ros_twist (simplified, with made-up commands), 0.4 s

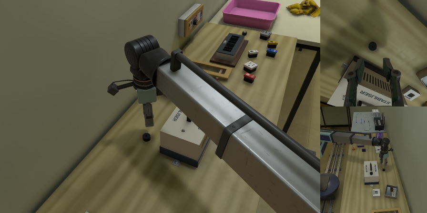R 795 -366 101, -1 0 -100, 60 -80 0, 42. Camera 488 101 639, 37 -65 -67, -88 -47 -3

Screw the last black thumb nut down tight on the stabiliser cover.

twist: {linear: {x: 0.010, y: 0.012, z: -0.100}, angular: {x: -0.01, y: 0.01, z: 0.62}}
gripper: {position: 0.042}
